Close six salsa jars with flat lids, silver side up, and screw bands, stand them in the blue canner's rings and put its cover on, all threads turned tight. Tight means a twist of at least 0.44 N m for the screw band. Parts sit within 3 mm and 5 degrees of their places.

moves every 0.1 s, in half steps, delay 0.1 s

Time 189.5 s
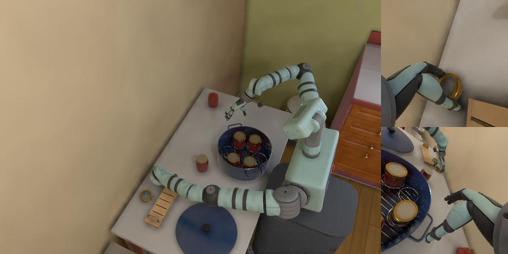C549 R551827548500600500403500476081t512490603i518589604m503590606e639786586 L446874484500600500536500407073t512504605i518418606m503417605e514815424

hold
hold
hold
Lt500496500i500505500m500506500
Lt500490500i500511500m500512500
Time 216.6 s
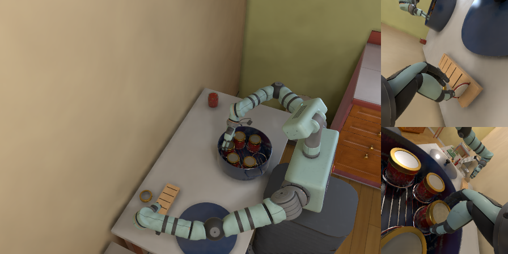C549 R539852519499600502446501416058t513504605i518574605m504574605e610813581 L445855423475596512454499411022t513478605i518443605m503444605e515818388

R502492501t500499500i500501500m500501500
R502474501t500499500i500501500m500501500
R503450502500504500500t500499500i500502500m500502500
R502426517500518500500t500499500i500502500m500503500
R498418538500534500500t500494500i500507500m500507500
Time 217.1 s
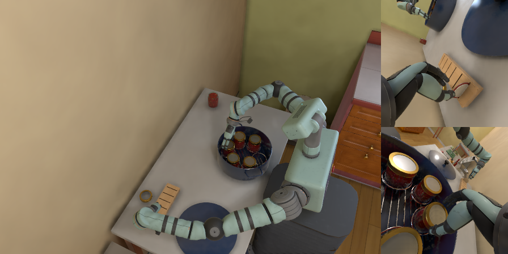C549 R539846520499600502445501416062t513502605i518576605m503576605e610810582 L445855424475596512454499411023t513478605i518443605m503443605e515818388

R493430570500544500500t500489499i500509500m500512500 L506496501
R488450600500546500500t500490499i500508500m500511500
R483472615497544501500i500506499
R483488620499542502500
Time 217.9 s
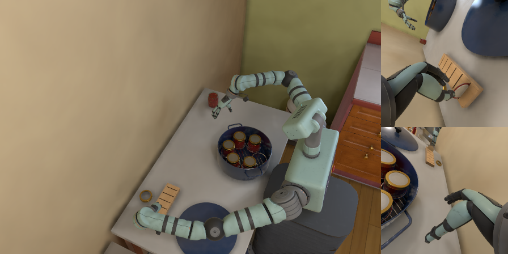C549 R532832564500600500407500464081t513490603i518589604m503590605e625798587 L446855424475596512454499411023t513478605i518443605m503443605e515818388

R483520620502530501500
R484522618502532501500
R484522618502534501500
R485526616502538501500
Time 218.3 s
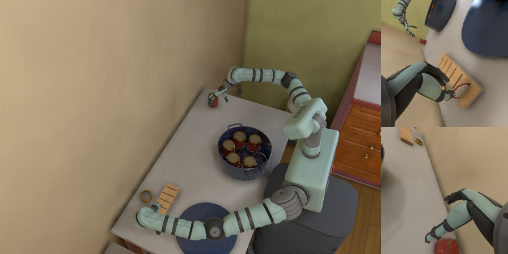C549 R529836587500600500401500484081t513490603i518589604m503590605e624801586 L446855424475596512454499411023t513478605i518443605m503443605e515818388

R485530609502540501500
R486532599503542499500
R488532579503540499500
R493532556502536501500
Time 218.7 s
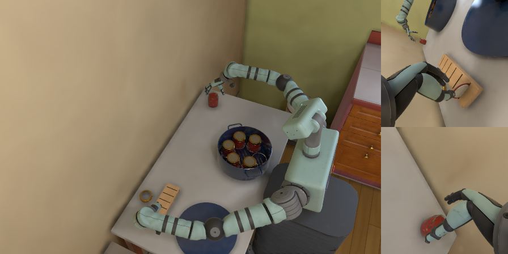C549 R525843613500600499402500517081t513490603i518589604m503590605e615804584 L446855424475596512454499411023t513478605i518443605m503443605e515818388

R496526530503528502500
R497520512503518502500
R501510503502510501500
hold
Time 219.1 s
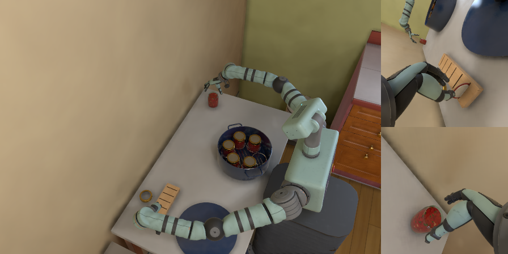C549 R523849620499600500406499535081t513490603i518589604m503590605e614806584 L446855424475596512454499411023t513478605i518443605m503443605e515818388

hold
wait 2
R502498497
hold
R502496497
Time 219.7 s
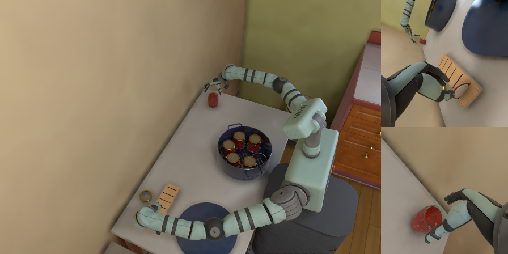C549 R523849620499600500407499536081t513490603i518589604m503590605e614806584 L446855424475596512454499411023t513478605i518443605m503443605e515818388

hold
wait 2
R503512499t500505501i499492501m500494500 L503510499t500493500i500506500m500505500
R501526498t500510501i499486501m500489500 L501524498502498501500
R500528500499500497500t500513501i500486501m500489500 L501528498t500494500i500506500m500505500
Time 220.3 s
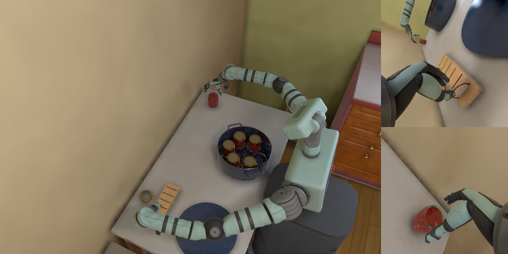C549 R523851620499600500407499536080t513493604i518584605m503586605e614808583 L445857424475596512454500411017t513475605i518446606m503446605e515819389

R500522500t500512500i500488500m500489500 L501524498500498500500t500494500i500506500m500505500
R503512499t500511500i500489500m500488500 L504512498t500494500i500506500m500505500
Rt500510500i500496500m500488500 L505500499500498500500t500494500i500507500m500505500
Rt500503500i500499500m500502500 L505496499t500494500i500506500m500505500
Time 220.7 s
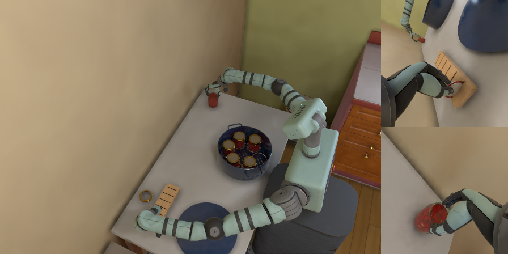C549 R523856620501600500407501536054t513505605i518571606m503571606e613809583 L445861423475596512456500410003t513468605i518453606m503452605e515821389

Rt500505500i500497500 Lt500499499i500502499m500505500
Rm500503499 Lt500494498i499505498m500501499
Rt500507500i500495500m500499500 Lt500490497i499506498
Rt500509500i500493500m500497500
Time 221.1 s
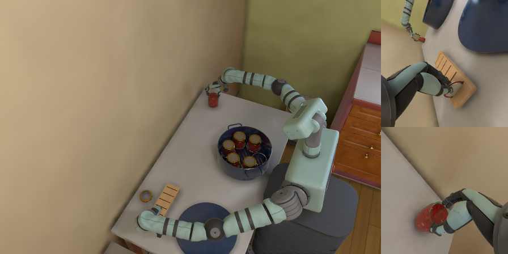C549 R523856620501600500407501536055t513505604i518572605m503574605e613809583 L445861423475596512456500410000t513467605i518455606m503454606e515821389

Rt501516499i500488499m500495500 Lt501492497m500501499
R502494497t502525497i499482498m500493499 Lm500502499
R500480496t502526496
R498464487t502526496i499481498m500492499
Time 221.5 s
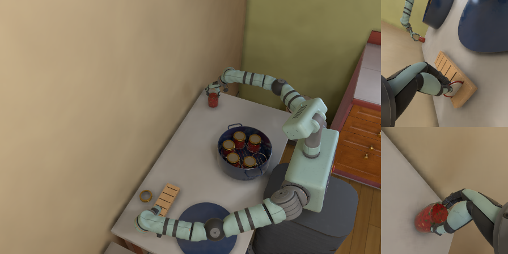C549 R523855620501600500407501536052t512507605i518571605m503572605e613809583 L445861423475596512456500410000t513466605i518455606m503453605e515821389

R491454453i499480497
R482452420
R476462398e494478499
R473474389e484482495
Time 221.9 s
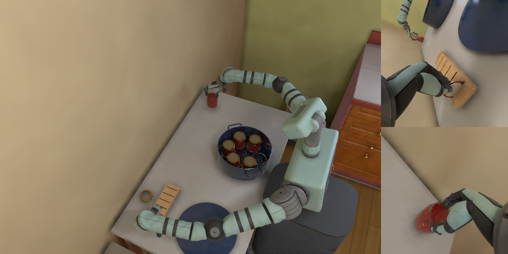C549 R520848608500600500407500536051t513507605i517571605m503571606e614804584 L445861424475596512456500410000t513466605i518455606m503454605e515821389

R470484385e477490491
R470488385e468494488
R472490386e461496484
R470490385e454498480
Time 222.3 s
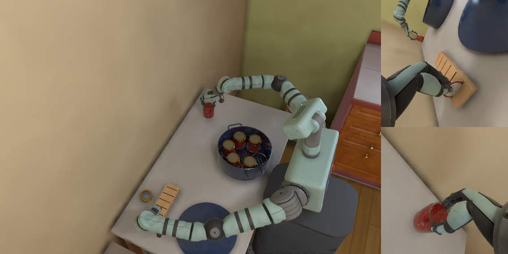C549 R513845583500600500407500536051t513507605i517571605m503571606e609802582 L445861423475596512456500410000t513466605i518455606m503454605e515821389

R470492385e450500475
R472496386500498500500e446502470
R472496386e440502465
R473500389e438504459
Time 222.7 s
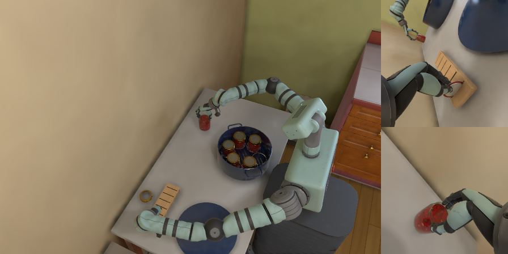C549 R506845558500600501406500535051t513507605i517571605m503571606e597801576 L445861423475596512456500410000t513466605i518455606m503454605e515821389

R475504397e441506458
R477506405e446506457
R480510419e453510458
R486512434499498502500e462512462
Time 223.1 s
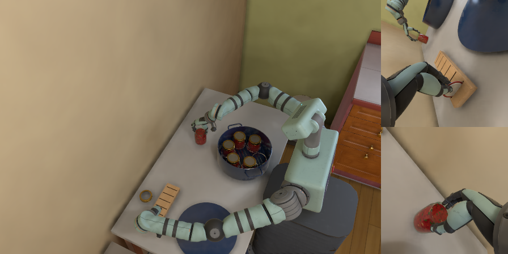C549 R500848536501600501406500535051t513507605i517571605m503571606e585803566 L445861423475596512456500410000t513466605i518455606m503454605e515821389

R491522453e473516470
R497526470
R500524484
R502518497
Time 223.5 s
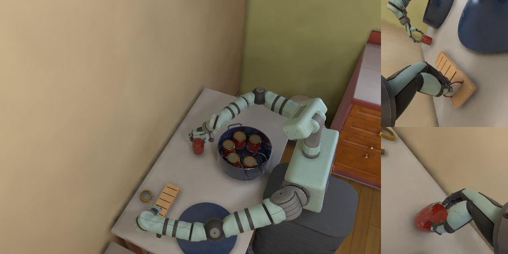C549 R498853526500600500406500534051t513507605i517571605m503571606e582805562 L445862423475596512456500410000t513466605i518455606m503454605e515820389

R503508502
hold
hold
hold
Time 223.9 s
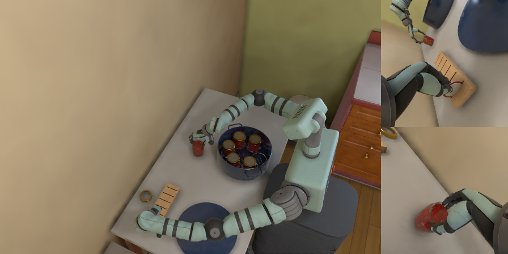C549 R498855526500600500406500534051t513507605i517571605m503571606e582807562 L445861423475596512456500410000t513466605i518455606m503454605e515820389

R502500501t502520498i500486499m501495499 L503492502
R502496501t501507500i500495500m500498500 L504486500
R504474500t500499500i500501500m500501500 L504478500
R507450504m500501500 L504472500
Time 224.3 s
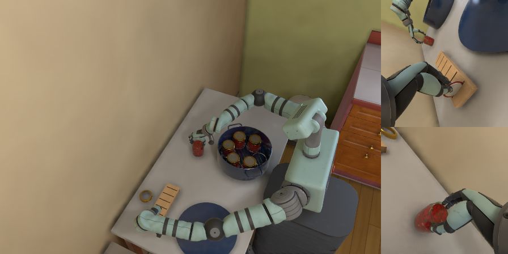C549 R498855526500600500406500534053t513506605i518571606m503571606e582806562 L445860423475596512456500410000t513466605i518455606m503454605e515820389

R527434518500496500500t500499500i500502500m500502500 L506468501
R550432537500490500500t500498500i500503500m500503500 L507464500
R569444564498488499500t500492500i500508500m500509500 L508458502503500499500
R578456585498490499500t500488500i500513500m500513500 L510452511506502497500
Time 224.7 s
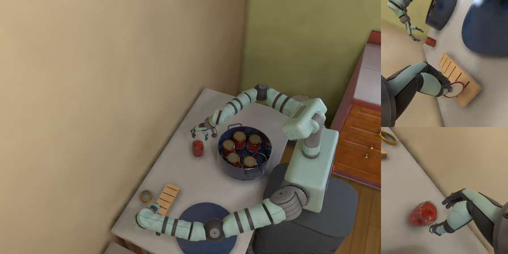C549 R505842531500600500405500530058t513504605i518574606m503574606e591799571 L445854423475596513456500410000t513466605i518455606m503454605e515817388

R578462597501490498500t500487498m501514499 L521450540515504490500
R574464599501492498500i500508498 L534454569524504484500
R571462597498492499500 L545464589525504482500e496512514
R566462592498494499500i500503499m500501500 L552472600523506481500
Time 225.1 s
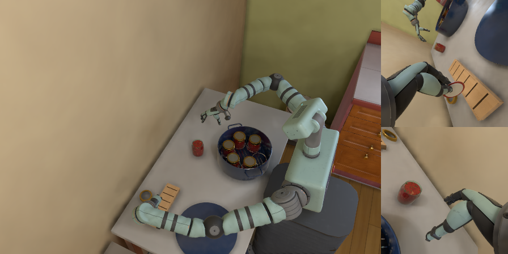C549 R521834552500600500403500523081t513490603i518586605m503589605e612795583 L450844434484595525455516412000t513466605i518455606m503454605e514817390

R559464581501496498500 L557476605522506483500
R549468566501496498500 L556480607520504486500
R536478545 L557486605517502487500
R523484528 L557488605515504486500
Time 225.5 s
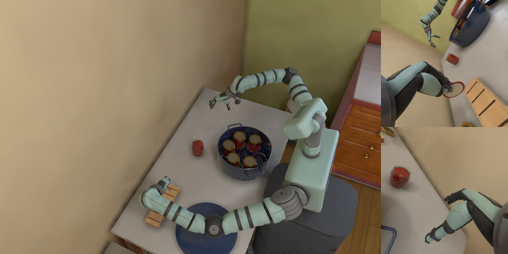C549 R532827569500600500402500520081t513489603i518589604m503590605e627791586 L462840458496592539454533417000t513467605i518455606m503454605e515824394

R512490514 L558490606515504486500
R505496503500500500500 L558490606515504486500
L558490606517502487500
L559492604517502487500
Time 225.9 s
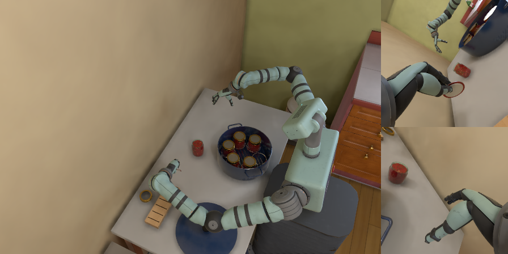C549 R534826571500600500402500520081t513489603i518589604m503589605e629791586 L474838482507587549456547423000t513467605i518455606m503454605e516830405

L560494603516504484500
L560498603517504482500
R501496498 L558502599518504481500
L554506590518504481500
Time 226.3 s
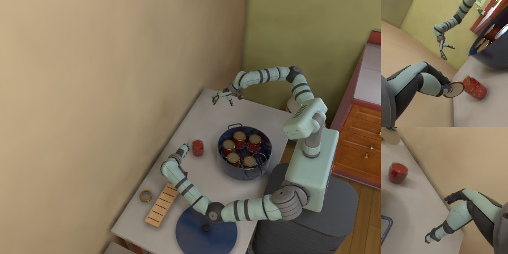C549 R534826571500600500402500520081t513489603i518589604m503589605e628791586 L485837503517580558460559430000t513467605i518455606m503454605e518834415

L545514573518504481500
L536520554516504481500
L522520529514502485500
L510518511509500489500
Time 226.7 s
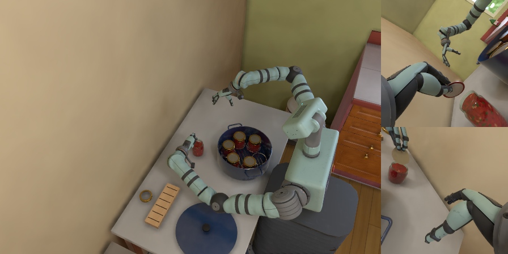C549 R534826572500600500402500520081t513489603i518589604m503589605e628791586 L496841521531567567469574440000t513466605i518455606m503454605e524839429

L504510500505500496500
hold
hold
hold
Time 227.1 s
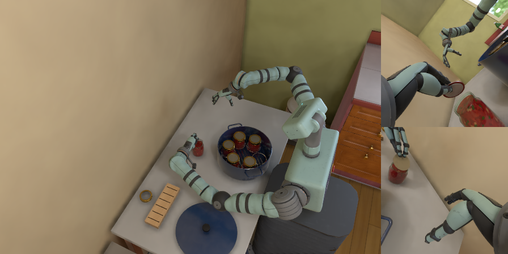C549 R534826572500600500402500520081t513489603i518589604m503589605e628791586 L497843522533564569471577443000t513467605i518455606m503454605e525840430

hold
hold
L499498495
L497498494
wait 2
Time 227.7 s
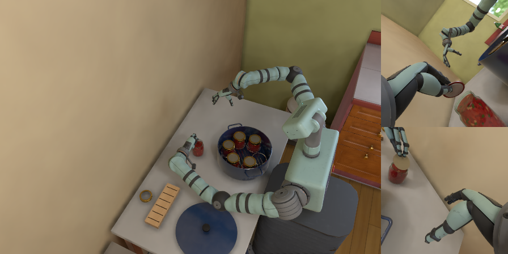C549 R534826572500600500402500520081t513489603i518589604m503589605e628791586 L496843522533564569471577443000t513467605i518455606m503454605e525840430

hold
hold
hold
L502496497
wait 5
L507500504498496496500
L512502512495494492500
L508504507
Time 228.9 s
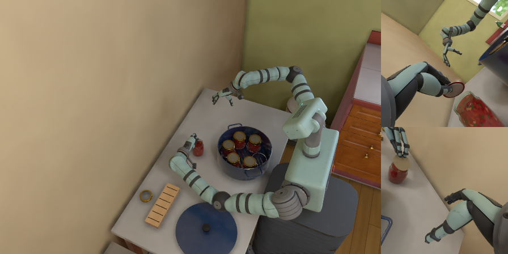C549 R534826572500600500402500520081t513489603i518589604m503589605e628791586 L497844523533564569474576441000t513467605i518455606m503454605e525840430

L501506498499498497500
L500506493
L499506490
L499504490
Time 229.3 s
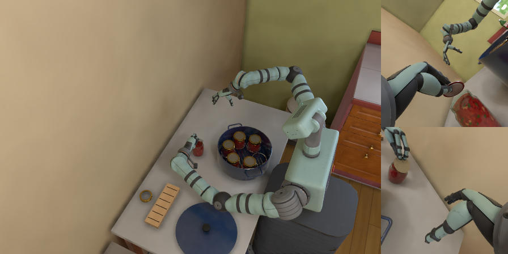C549 R534826572500600500402500520081t513489603i518589604m503589605e628791586 L497846523534564569476576440000t513467605i518455606m503454605e526841430

L499504490
L499506490
L498506492
L500504493
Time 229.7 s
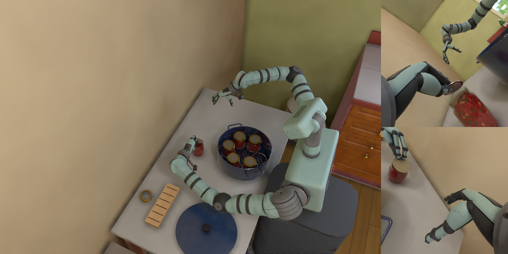C549 R534826572500600500402500520081t513489603i518589604m503589605e628791586 L496848521534564569476576440000t513467605i518455606m503454605e526842429

hold
hold
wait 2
Lt500493498
L502498497499500502500t500497499i500503499m500501500
